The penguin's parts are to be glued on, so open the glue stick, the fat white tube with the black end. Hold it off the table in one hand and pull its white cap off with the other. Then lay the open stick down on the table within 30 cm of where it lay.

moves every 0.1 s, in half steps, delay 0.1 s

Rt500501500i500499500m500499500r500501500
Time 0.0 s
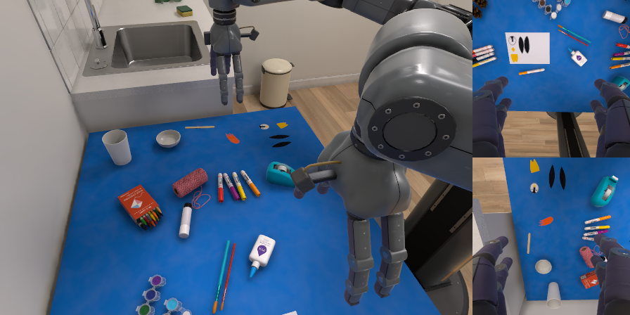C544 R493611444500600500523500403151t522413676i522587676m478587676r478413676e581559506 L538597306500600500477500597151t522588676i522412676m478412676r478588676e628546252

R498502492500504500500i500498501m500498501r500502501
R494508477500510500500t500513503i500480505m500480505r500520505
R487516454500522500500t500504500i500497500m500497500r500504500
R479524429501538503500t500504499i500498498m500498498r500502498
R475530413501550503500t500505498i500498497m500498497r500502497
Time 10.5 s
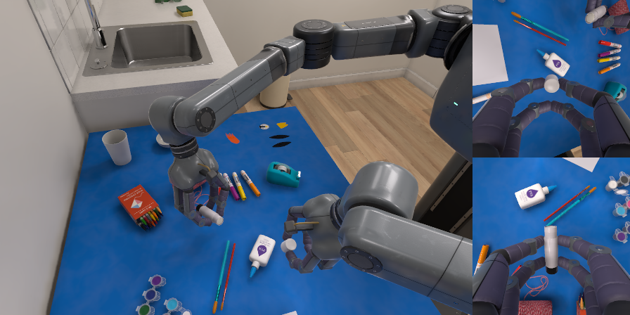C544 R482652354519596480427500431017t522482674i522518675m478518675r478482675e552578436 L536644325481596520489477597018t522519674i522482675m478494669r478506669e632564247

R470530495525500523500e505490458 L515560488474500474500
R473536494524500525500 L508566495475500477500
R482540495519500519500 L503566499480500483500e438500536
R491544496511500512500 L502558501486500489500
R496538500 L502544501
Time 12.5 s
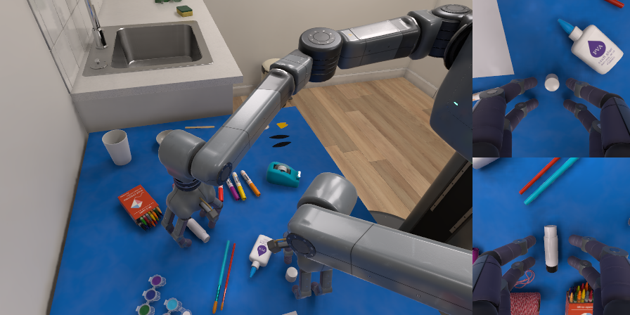C544 R474664353500600500427500431071t522458676i522548676m478548676r478452676e553579426 L539663322500600500486500599061t522541676i522460676m478461676r478539676e616565256

R506418506i500497500m500498500r500503500e491456521 L506420499t500504500
R509408515m500494501 L516410494
R515410524r500504500 L524410485
R522418533i500498500 L533418478
R524428540m500499500 L540428476
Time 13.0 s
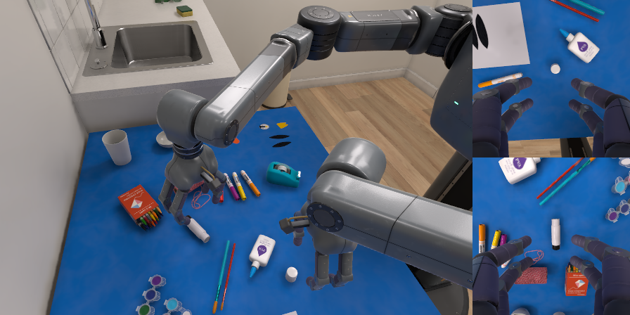C544 R478640358499600500427499431071t522456676i522546676m478545676r478455676e551568438 L544639319499600500486500599070t522544676i522456676m478456676r478544676e625558251

R521446535 L535448479
R514466523e502476527 L523468486
R505486510e501486510 L509486494e507490500
hold
R500502500
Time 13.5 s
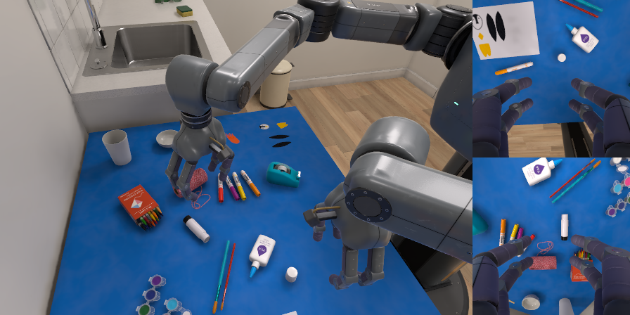C544 R481632364500600500427500431070t522456676i522545676m478545676r478455676e552563446 L550631316500600500486500599070t522544676i522456676m478456676r478544676e631556248

hold
hold
hold
hold
hold
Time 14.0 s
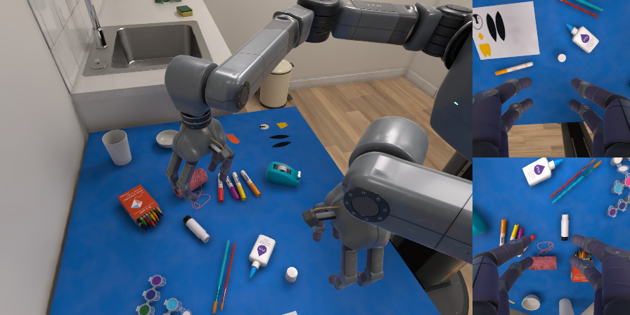C544 R481632364500600500427500431070t522456676i522545676m478545676r478455676e552563446 L550631316500600500486500599070t522544676i522456676m478456676r478544676e631556248

hold
hold
hold
hold
hold
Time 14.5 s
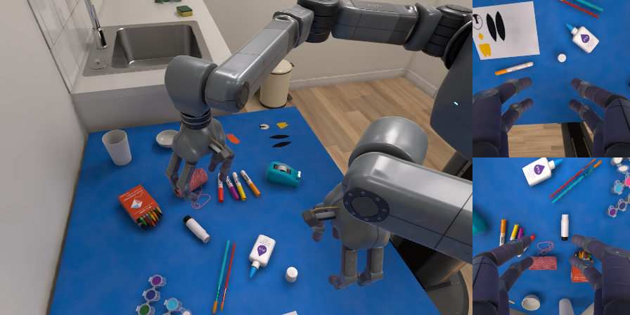C544 R481632364500600500427500431070t522456676i522545676m478545676r478455676e552563446 L550631316500600500486500599070t522544676i522456676m478456676r478544676e631556248

done
